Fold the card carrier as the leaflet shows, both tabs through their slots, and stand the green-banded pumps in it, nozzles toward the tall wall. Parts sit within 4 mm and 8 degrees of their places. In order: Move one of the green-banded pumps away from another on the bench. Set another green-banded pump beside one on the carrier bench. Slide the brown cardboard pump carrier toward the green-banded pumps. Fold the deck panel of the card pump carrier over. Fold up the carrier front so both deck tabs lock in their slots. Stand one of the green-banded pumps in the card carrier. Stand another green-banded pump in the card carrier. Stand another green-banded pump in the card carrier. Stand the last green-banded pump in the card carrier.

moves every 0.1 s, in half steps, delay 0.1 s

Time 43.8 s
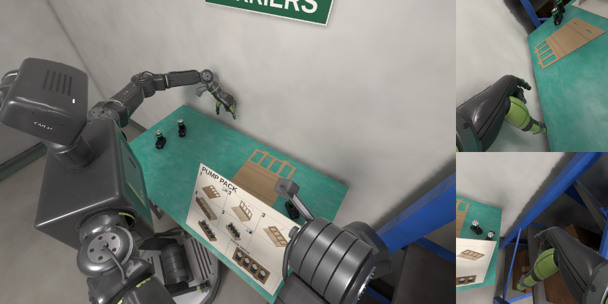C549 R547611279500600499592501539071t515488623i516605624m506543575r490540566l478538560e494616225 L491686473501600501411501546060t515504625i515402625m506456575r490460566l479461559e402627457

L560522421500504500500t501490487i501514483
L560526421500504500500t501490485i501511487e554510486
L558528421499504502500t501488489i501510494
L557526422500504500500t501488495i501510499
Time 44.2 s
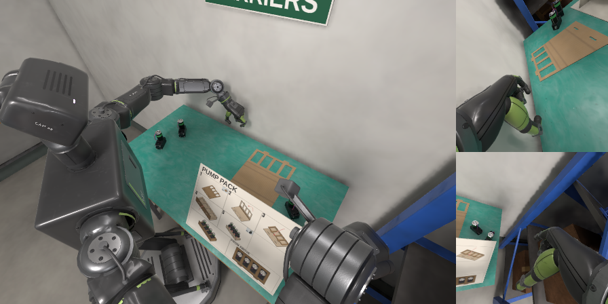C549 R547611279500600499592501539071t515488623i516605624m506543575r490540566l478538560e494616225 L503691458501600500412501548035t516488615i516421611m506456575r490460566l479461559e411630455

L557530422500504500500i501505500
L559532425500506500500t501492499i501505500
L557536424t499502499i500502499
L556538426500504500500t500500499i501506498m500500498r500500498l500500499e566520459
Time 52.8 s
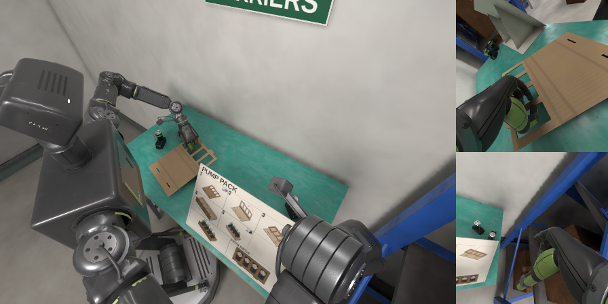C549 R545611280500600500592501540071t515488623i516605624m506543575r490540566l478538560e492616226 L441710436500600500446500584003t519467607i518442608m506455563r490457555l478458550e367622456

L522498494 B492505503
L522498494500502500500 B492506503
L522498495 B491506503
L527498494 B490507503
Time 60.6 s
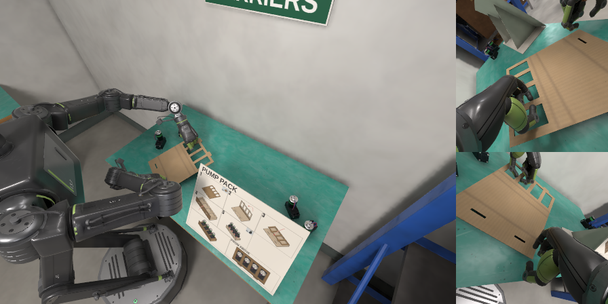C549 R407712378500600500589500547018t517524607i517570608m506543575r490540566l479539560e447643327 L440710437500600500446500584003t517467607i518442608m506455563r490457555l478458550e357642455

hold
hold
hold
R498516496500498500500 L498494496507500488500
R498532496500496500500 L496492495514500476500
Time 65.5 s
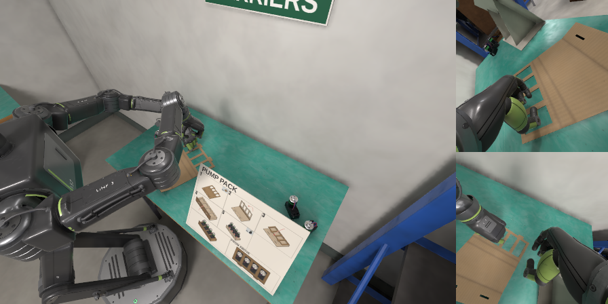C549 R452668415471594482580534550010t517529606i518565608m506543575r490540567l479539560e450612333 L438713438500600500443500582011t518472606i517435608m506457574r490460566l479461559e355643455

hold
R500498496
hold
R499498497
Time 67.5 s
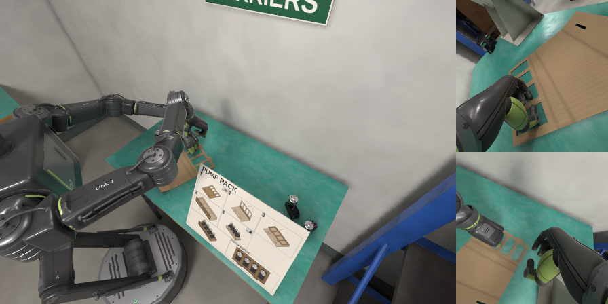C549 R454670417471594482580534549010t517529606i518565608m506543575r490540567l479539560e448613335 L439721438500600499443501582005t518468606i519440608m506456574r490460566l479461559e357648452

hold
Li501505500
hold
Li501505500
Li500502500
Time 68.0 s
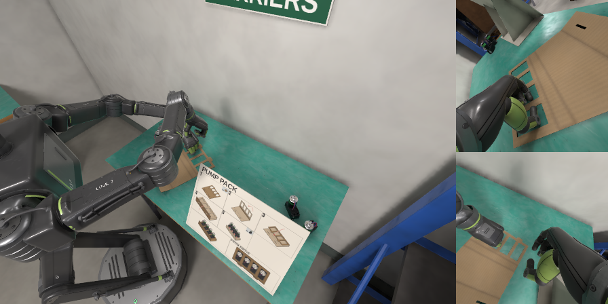C549 R454670417471594482580534549010t517529606i518565608m506543575r490540567l479539560e448613335 L439721438500600499443501582005t518470606i519444608m506456574r490460566l479461559e357648452

Lt500496498i500503498m500500499r500500499l500499499
Lm500500498r500500498
Lt500496499m500500497r500500497l500499498
Lt500497499i501506498
Lm500500498r500499498l500500498
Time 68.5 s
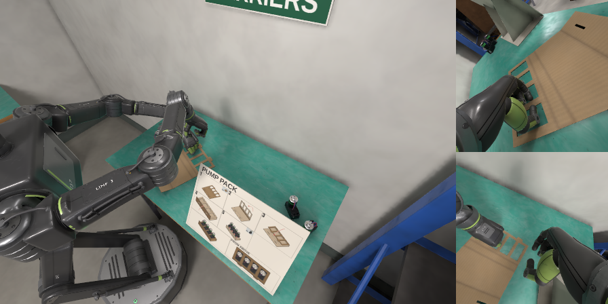C549 R454670417471594482580534550010t517529606i518565608m506543575r490540567l479539560e448613335 L439721438500600499443501582004t518468606i518442607m507456572r490460564l479460558e357648452

Lt500497498i501508497m500500498r500499498
L496504500
L496500500t501496497i502509496m500500498l500500499
L496496500e501492503
L494488499t501494497i502510495r500500499l500499499e499488506
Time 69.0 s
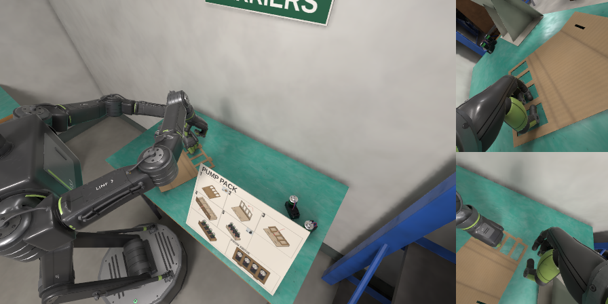C549 R454670417471594482580534549010t517529606i518565608m506543575r490540567l479539560e448613335 L439721438500600500443500582003t518467607i519442608m507456569r490459562l478460556e357648452

L495476497
L496464495t499493495i501511494m500500499r500499498l501500499
L494456494
L494452494t500491495i502512493m500500498l500500499
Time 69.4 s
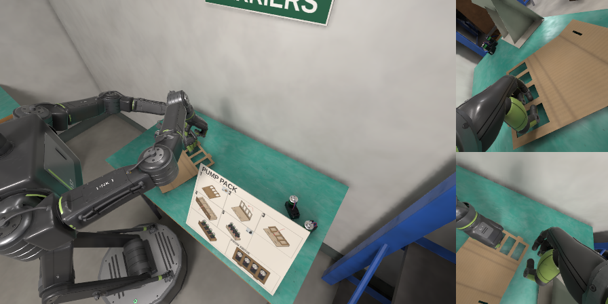C549 R454670417471594482580534549010t517529606i518565608m506543575r490540567l479539560e448613335 L438716438500600500443500582003t518468607i518443608m507456568r490459560l479460555e355645454

L494464494
Lt500490494i503513492r500500499l500499499
L499494497
Lt500489493i503514491m500499499r500500499
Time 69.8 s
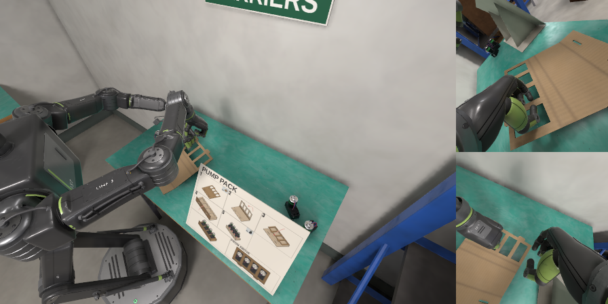C549 R454670417471594482580534549010t517529606i518565608m506543575r490540567l479539560e448613335 L437710438500600500443500582003t518468607i518443608m507456567r490458559l478459554e353642456

hold
Lt500487492i503515490r499499499l500500499
L498494496501500498500
L492480493506500490500t501486491i503516489m500500499r500499499l500500499
L487462490514500480500
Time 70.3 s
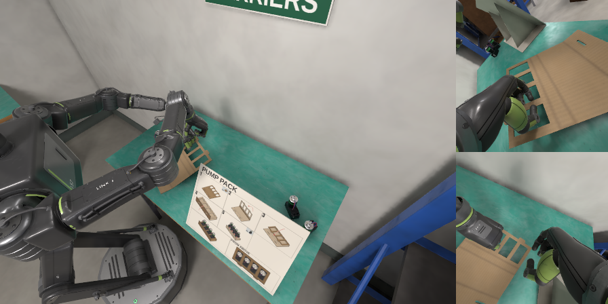C549 R454670417471594482580534549010t517529606i518565608m506543575r490540567l479539560e448613335 L437710438500600500443500582003t518468607i519443608m507455566r490458558l478459553e353642456

L480444486519500471500
L475434483521500466500t501484490i503518488m500500499r500500499l500500499e428464526
L471432479521500466500e428462521
L470436476519500470500e437468515
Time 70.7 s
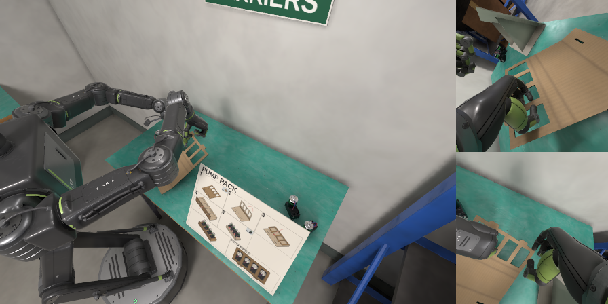C549 R454670417471594482580534549010t517529606i518565608m506543575r490540567l479539560e448613335 L434699436520597513443501582003t518468607i519443608m507455565r490457558l478459552e340636462

L473450478514500476500
L479464484510500483500t501483489i503518487m500500499r500499499l500499499
L489480491
L496494495501500498500
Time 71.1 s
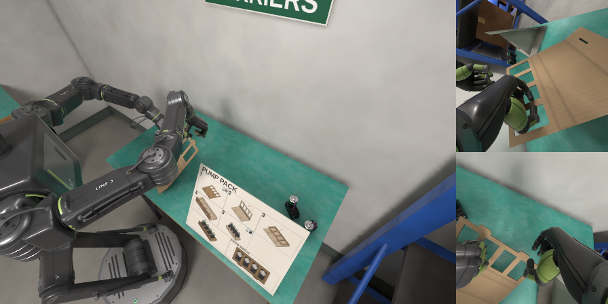C549 R454670417471594482580534549010t517529606i518565608m506543575r490540567l479539560e448613335 L429688433538589524443502582003t518468608i519443609m507455564r490457557l478459552e328631464

hold
hold
hold
hold
L498496495
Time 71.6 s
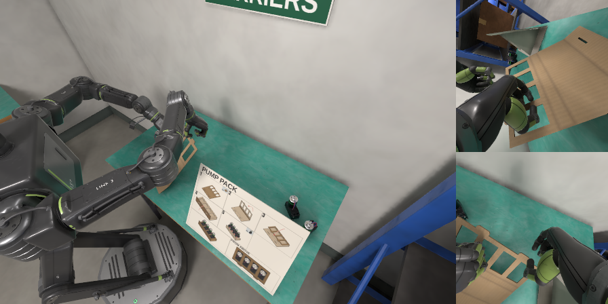C549 R454670417471594482580534549010t517529606i518565608m506543575r490540567l479539560e448613335 L429688433539589524443502582003t517468608i519443609m507455563r490457556l478458551e327630464

hold
L500498496
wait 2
R498500496
R491512495500502500500
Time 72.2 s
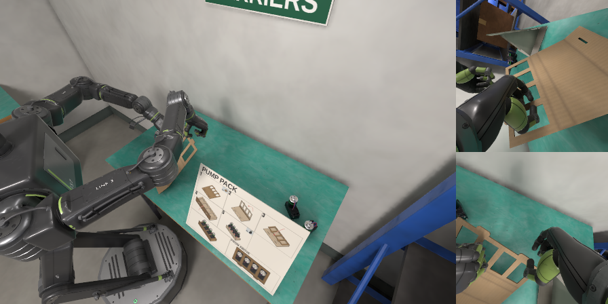C549 R454670417471594482580534549010t517529606i518565608m506543575r490540567l479539560e448613335 L429688433539589524443502582003t517468608i519443609m507455563r490457556l478458551e327630464

R486528492500504500500t500505500i500495500
R484534491500504500500
R484534491502504501500i500495500
R486522492i500495500
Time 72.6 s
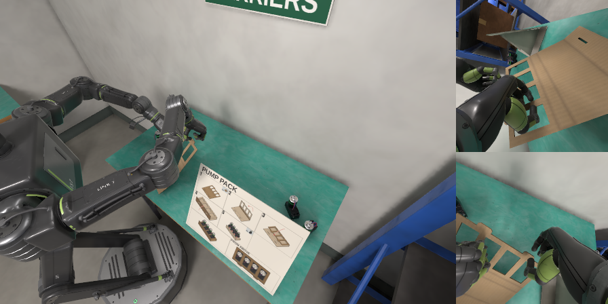C549 R452675416471594482581534548005t517532606i518561608m506543575r490540567l479539560e449616334 L429688433539589524443502582003t517468608i519443609m507455563r490457556l478458551e327630464

R492512493500500500500t500501500i500495500
Rt500502500i500495500
Rt501503500i501495500
Ri501495499
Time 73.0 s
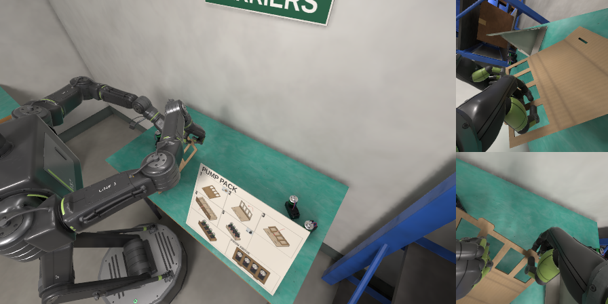C549 R450679415470594483581534547000t517534606i518556608m506543575r490540567l479539560e449618334 L429688433538589524443502582003t517468608i519443609m507455563r490457556l478458551e327630464

Rt500503500i500500499
Rt500502498i500496497m500500499r500500499
Rt501509494i502490493m500500497r500500497l500500498
Rt502515490i504483489
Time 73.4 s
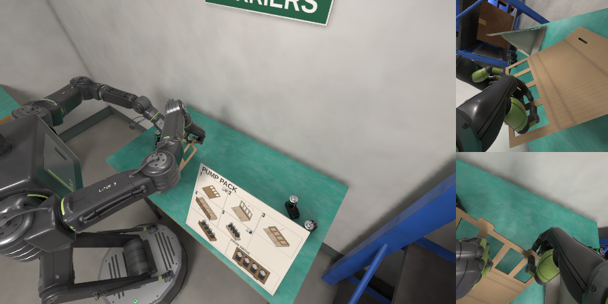C549 R450679415470594483581534547000t517536606i519555608m506543575r490540567l479539560e449618334 L429688433539589524443502582003t517468608i519443609m507455563r490457556l478458551e327630464

Rt502517490i504484489m500500497r500500497l501500497 Lt502487491i503514491
Rt502517490i503484489m500500497r500500497 Lt501495497i501505497
Rm500500497r500500497l501501497 Lt500501500i500499500
Rm500500497r500500497 Lt500504501i500497500
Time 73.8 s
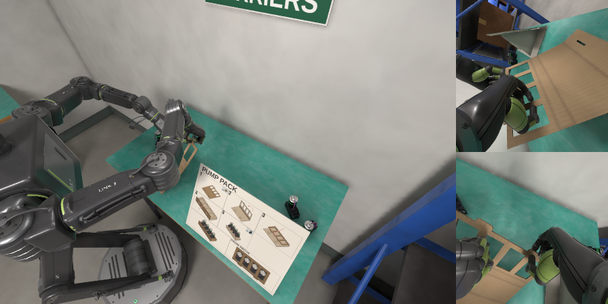C549 R450679415470594483581535547000t518537605i519552607m506543571r490540563l479539557e449618334 L429688433539589524443502582003t517468608i518443609m507455563r490457556l478458551e327630464

Rm500500497r500500497l500500498 Lt500506501i500495500
Rm500500497r500500497l500500498 Lt500508500i499491499m500501505r500502504l501502502
Lt500504499i499494499m500500506r500501504l500501503
Ri503485490m500500497r500501498l500501498 Lt500501498m500500506r500501505l500501504
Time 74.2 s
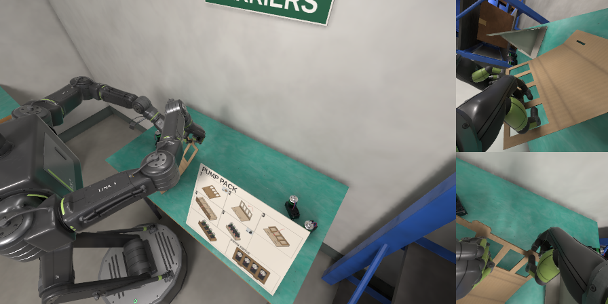C549 R450679415470594483581535547000t518537605i520552607m507543567r490540560l479540554e449618334 L429688433539589524443502582011t518473608i518438609m507456564r490457557l478458551e327630464

Lm500500506r500500502l500501503
Lt499500499m499501505r500503504l501502504
Rm500501499r500501499l500501499 L497496498t499500500r500502504
L492486493l501501503
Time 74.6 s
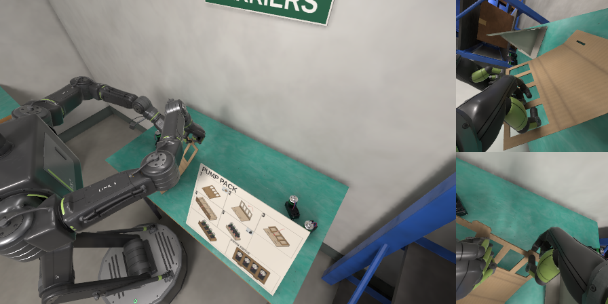C549 R450679415470594483581535547000t517537606i519552607m507543564r490541558l479541552e449618334 L429688433539589524443502582012t518472606i517434608m507456572r490459562l478460556e327631464

R499500497 L487480490m500500501
R504508500t503517489m500501499r499501499 L481492480501502503500r500500501l500500502
R510518503 L481514473500506504500t500506500i499494500
R520534509 L491546474502508501500t500509502i499491500
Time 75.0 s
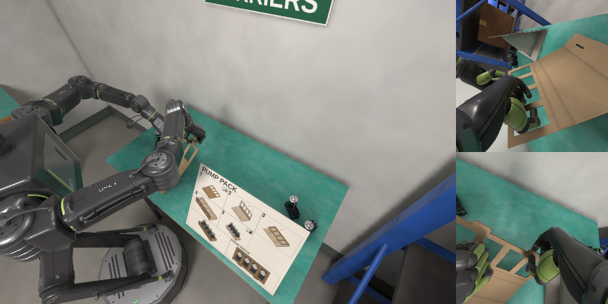C549 R451679416470594483581535547000t517537606i519552607m507545563r490542557l478542551e449618334 L426686431538589524444502583012t517472606i517434608m506457574r490460565l479461559e326630464

R527552513 L505572480505510498500t500508501
R533572514 L515590486501508503500t500504500
R531580515 L521596491495504509500
R515556506 L522586498493502512500
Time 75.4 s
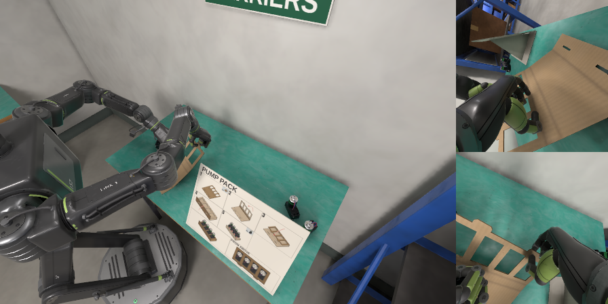C549 R456690419469594482581535547000t517537605i519553608m507545563r490542556l478542551e445624338 L427700427538590523449500586025t517481607i516426608m506457574r490460566l478461560e329636463

R498524496t503516490i504483486r500501499 L519570499493500512500e545528486
R485506489 L513552501495500509500e536520488
R477504484t502513495i505481485 L508538502497500505500
R477502484502500497500e510512483 L503526502
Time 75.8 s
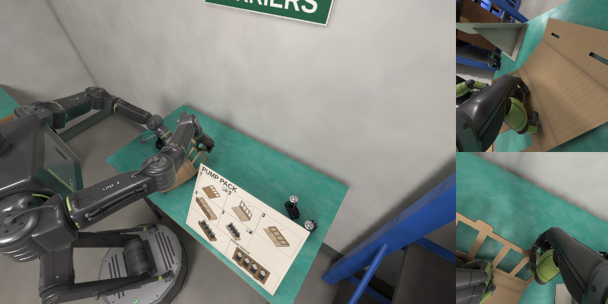C549 R457699419470594482581535547000t518540602i519554610m507545563r490543556l478542551e443629340 L431716427531593518449500586025t517481606i517426607m506457574r490460566l478461560e338642460

R481500489502500497500e506514485 Lt499500500
R497498498e497516498 L497484498504500498500
R510496506e490508510 L488462493507500492500i499499501
R517490507e489502515 L468452480509500484500i499499501
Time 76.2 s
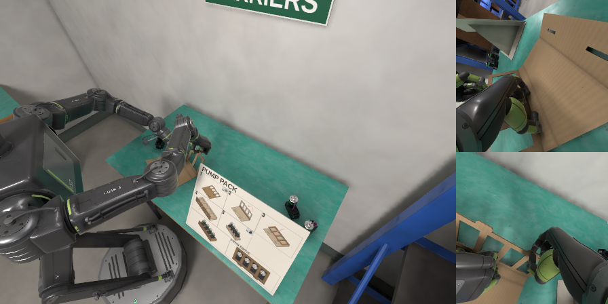C549 R455699418472594484582533547000t518540603i519554610m507545562r490543556l478542551e445631337 L431718427530594518450500586025t516481606i517426607m506457574r490460566l478461560e339643459

R511488504t502511495i505481484 L446464465512500479500
R503490499 L433486455516500477500e422518495
R498490495 L433504453517500475500e416538482
R498494495502500497500t502511496i505481483 L447520463518500473500i500500499e425546474
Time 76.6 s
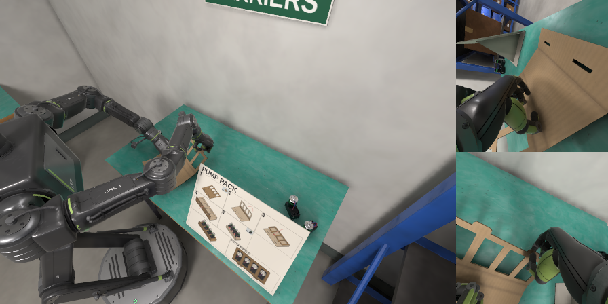C549 R457698419471594483582533547000t518540603i519554610m507545562r490543556l478542551e443631339 L422712421543587525450500586025t516481606i516425608m506457574r490460566l478461560e326642461

R500500496503500495500 L466526474516502472500
R494504494503500495500 L480528486511502481500
R487504490506500494500 L491526492
R477500484508500491500 L498522496503500499500t501500500
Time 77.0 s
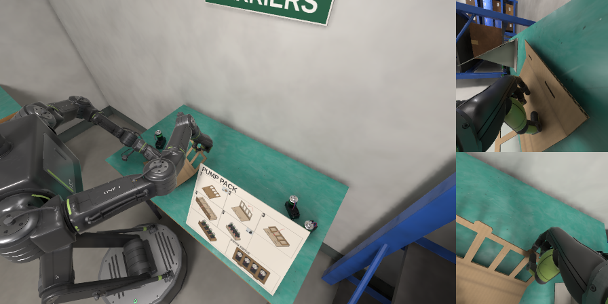C549 R457697419474595484583530547000t518540603i519554610m507545562r490543556l478542551e444631337 L413716416557575533450501586025t516481606i516425607m506457574r490460566l478461560e313651455

R472496480507500488500t502510497i505480482 L499518497
R480494486 L497512498i500500501
L497508498
Lt502500501
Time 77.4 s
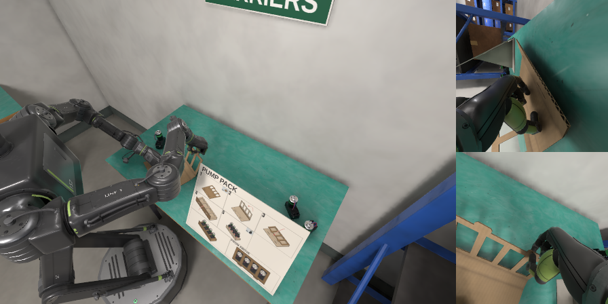C549 R452698416480597488585523548000t518540604i519553609m507545562r490543556l478542551e448630333 L414719416558574533450500586025t515481606i516426607m506457574r490460566l478461560e313653454

hold
R497496498503498499500 Li500499502
R484486491505498496500t501511496i505480481 L497508498
R471476481506496490500 L497510498
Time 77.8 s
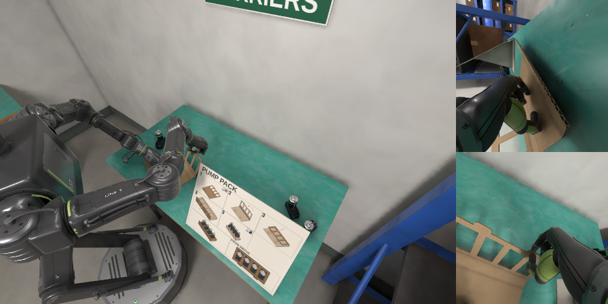C549 R452698416480597488584523549000t518540604i519553609m507545562r490543556l478542551e448631333 L414719416558574533450501587024t516481606i516426607m506457574r490460566l478461560e313653454

R458470472509494484500
R446468465512492484500 L497512501t502501500
R436474459513492482500
R432482457512494479500 Li500498502
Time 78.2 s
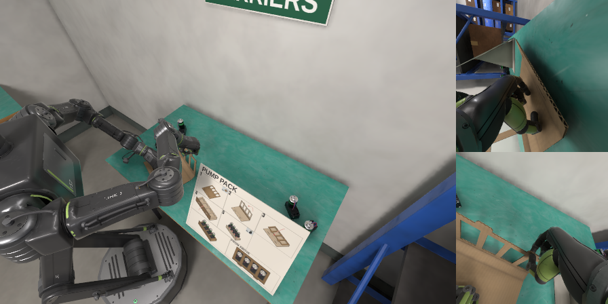C549 R445692411490599494584511553000t518540605i519553610m507545562r490543556l478542551e452627327 L414719416559574533450501587024t516481606i516426607m506457574r490460566l478461560e313653454

R432494457512496479500 Lt503500501
R434502458513498482500t502513494i505481481
R438512460512500484500e492526507 Li499497502
R442518465510500483500t502515492
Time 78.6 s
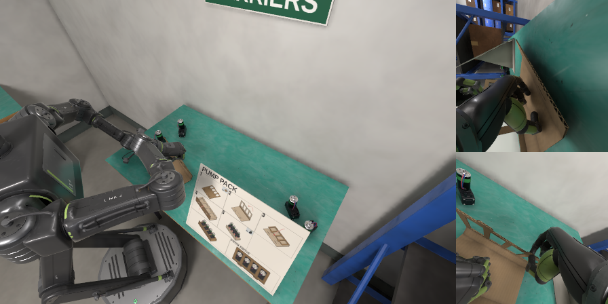C549 R434690403505600503583495556000t517538606i519553609m507545562r490543556l478542551e453627325 L414719416559574533450501587025t516481606i516426607m506457574r490460566l478461560e313653454

R452520471508500486500 Li499497502
R466518479505500491500t503517490i505482484 L497510498
R483508490 L494498494502498501500i499496502
R497500501499500502500t503519489i504483487 L490478490501496503500t504501500
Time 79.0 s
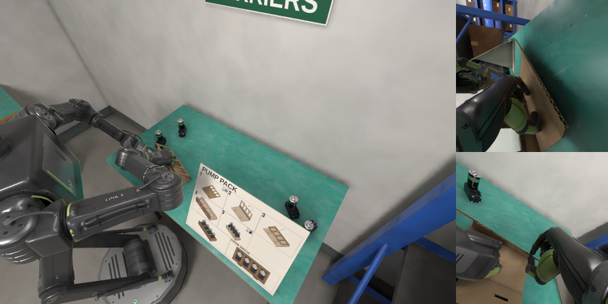C549 R423694397517598511581480555000t517535608i519552606m507545562r490543556l478542551e451633327 L413719416559574533450501587024t516481606i516426607m506457574r490460566l478461560e313653454

R503498502 L477446487495494509500
L461420487490492517500t499500500i500502499
L453408494485492526500
Rt502519488i503484489 L453402501481494530500t497499500
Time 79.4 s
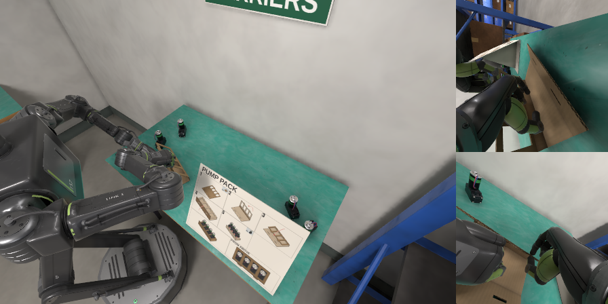C549 R423694397516598511581480555000t518535608i520551605m507545562r490543556l478542551e451632327 L410712414554578533447500585027t519482607i516422609m506457574r490460566l478461560e310647456

L468406512480498532500i500501499
R498504496 L487412518480500532500
R496506495 L522432526479500529500
R495508493t502519487i503485490 L556456534479500529500
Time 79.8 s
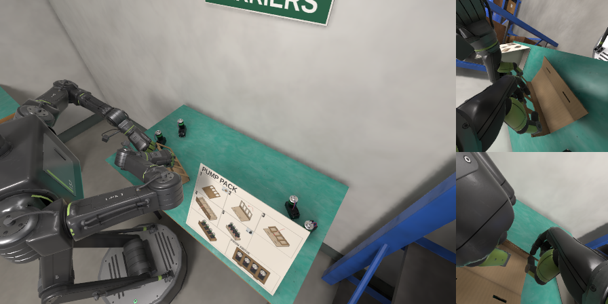C549 R423694397516598511581480555000t518535608i520551605m507545562r490543556l478542551e451632327 L401692416534591523444499583025t516481607i516425608m506457574r490460566l478461560e308631461

R497508494 L582490533479500529500
R498508495 L594528525480500528500
R497508494 L593560514482500527500
R495510493t503520487i503486492 L588578504483500525500
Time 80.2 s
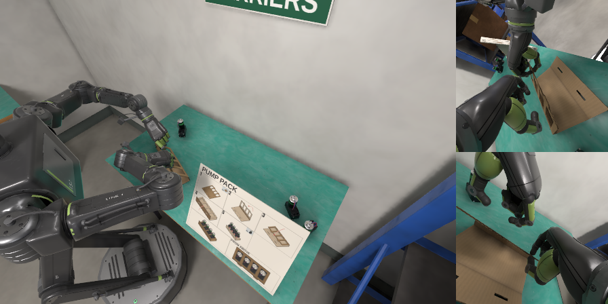C549 R423695397516598511581480555000t518535608i520551604m507545562r490543556l478542551e450633327 L416689423510599506444500583025t516481607i516425608m506457574r490460566l478461560e328637462

R493514492502502497500 L577590491484498523500
R492518491505502491500 L562596480485498522500
R490524490508504486500 L543588474487500523500
R488528489510506483500t502521486i502487494e479510529 L526576471487500523500
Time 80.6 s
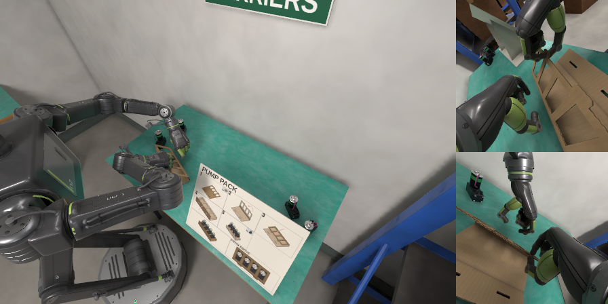C549 R421696396519597514581476554000t518535608i520551604m507545562r490543556l478542551e449635329 L432707421491599494444501583025t516481607i516425608m506457574r490460566l478461560e351649454

R489534491513504482500e472486549 L509554475488498516500
R494538494515504478500e463478562 L496532479490498513500
R499542497516504477500i502488497e454484566 L493514489495500509500
R499544497515502478500e447494562
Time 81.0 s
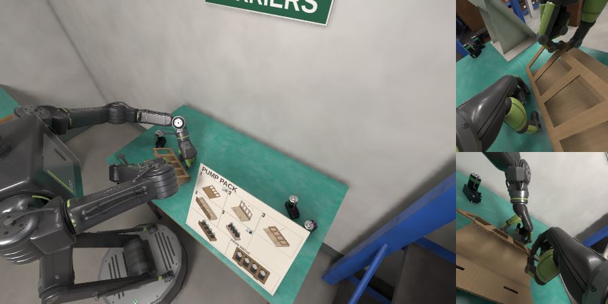C549 R419702394533592522578460549000t518535608i520550603m507545562r490543556l478542551e443633338 L434720414477596484444500583025t516481607i516425608m506457574r490460566l478461560e362655446

R504540498511502481500e453506547
R505532498509502484500t503522484i502490499e462514531 Lt501499500i500502500
R505520498505500491500e477510517 Lt502496500i501505500
R505508498502500497500t503523482i501492500
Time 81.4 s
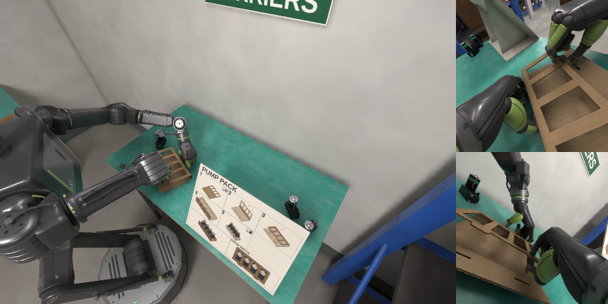C549 R419710395545584531572446544000t518534609i520548602m507545562r490543556l478542551e433634348 L434720414476596484445500583024t515480606i516425608m506457574r490460566l478461560e363655445

Li501505500
Ri501493501 Li501505500
hold
Rt502524481i500494502 Lt501497500
Li500501499
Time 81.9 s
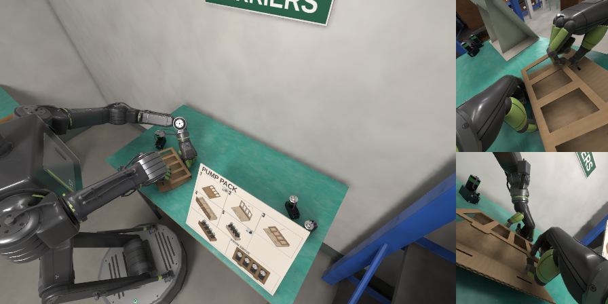C549 R419710395546583532571444543000t518533609i520548602m507545562r490543556l478542551e432634349 L434720414476596484444500583019t516477607i517430608m506457574r490460566l478461560e363655445

Lt502493498i502508497m500500498r500499499l500499499
L496498495500500500500t502487495i503515493m500500497r500500497l501500497
Rt503524480i499494503 Lt502487495i503516493m500500497l501499497
R500496496497502501500 L497488501501500498500t501491497i501509496m500500497r500500497
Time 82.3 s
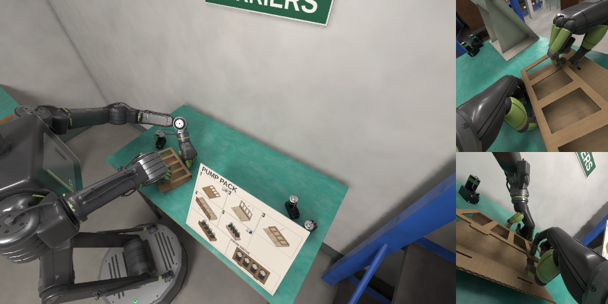C549 R419710395546583532571444543000t518533609i521549602m507545562r490543556l478542551e432634349 L434720414476596483444500583009t517471605i518436606m506457573r490460565l479461559e363655445

R497490494495500504500e512496491 L499476506505500496500t500508504i498490505m500500502r500500502l500500502
R497490494494500506500t503524478i498494503e517496487 L488454514509502489500i497485506r500500502l500500502
R497494494494500506500e514500487 L480454514509502489500i498488505m500500502
Re506502494 Li500497501m500499502r500500502l500500501
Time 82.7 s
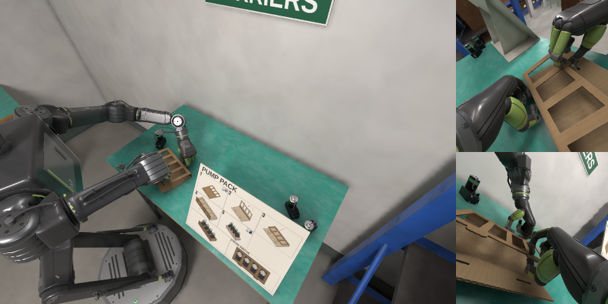C549 R419709394544585531573447544000t518533609i523549603m507545562r490543556l478542551e434634348 L434716416479597486444500583008t518469605i518435607m506457572r491460564l479461558e359653448

hold
Rt503525477 L501498498t500501500
R501498498500500500500 L499498497
hold
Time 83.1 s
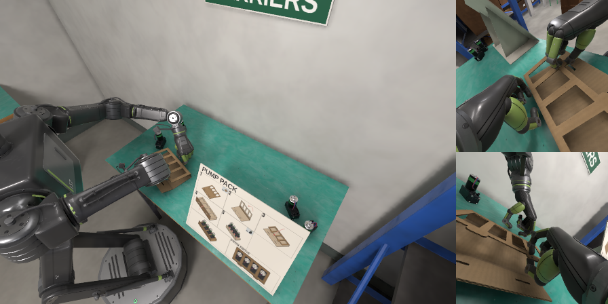C549 R418708394543585530573448544000t518534609i523549603m507545562r490543556l478542551e435634347 L432713417482598488445500583014t517473607i517432608m506456574r491460566l479461559e357651450

R499500497
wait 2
Rt503522482i497494500 Lt499505500i499496499
Rt501509494i498497501 Lt499507501i499493499
Rt500499500i500500501 Lt499506500
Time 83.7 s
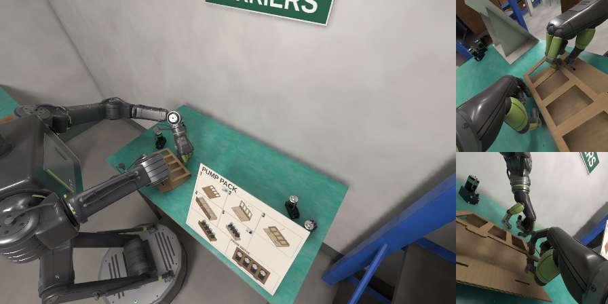C549 R418708394543585530573448543000t518534609i523549603m507545562r490543556l478542551e435634347 L432713417482598488445500583015t517474607i517432608m506456574r491460566l479461559e356652450

Rt500497500i501502501
Rt500495499i502504501
Rt500489498i503517503m500499505r500499502l500500502
Rt500491499i497521504m500499506r500498506l500499503
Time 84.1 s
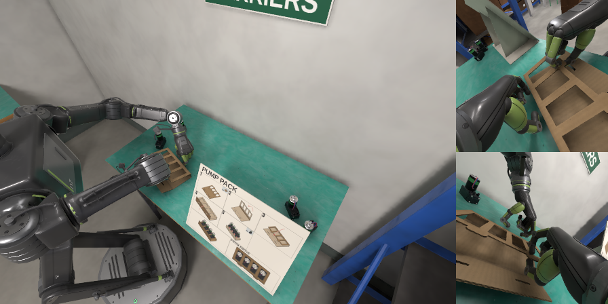C549 R418708394543585530573448544002t518530610i524551603m507545562r490543556l478542551e435634347 L432713417482598488445500583025t516480607i516425607m506456574r491460566l479461559e356652450

Rt499497498i492521503m500500506r500499505l501497504
R499496497t499503498i488514501m500500506r500499503l501498505 L499494497
R500474496i493502501m500500503r500498503l500500503e510488494 L497474498
R500448496i499494501m500500503r500498503l500500503e521478487 L491448500
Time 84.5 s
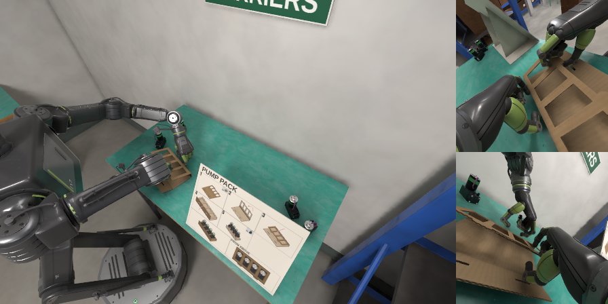C549 R418708394543585530573448544020t517524607i518574607m507544568r490541561l479539555e435634347 L432713417482598488445500583025t516481607i516425607m506456574r491460566l479461559e356651450

R499426493497500505500m499500504r500499503e537472471 L485426498501500498500
R497418489491498511500i501494500m499499505l501499502e546478455 L478418499
R499424486487498518500i501496499m500499503r500501502e550484444 L461422501507500492500
R500438484482498524500i500497499e545472449 L442436501512500484500
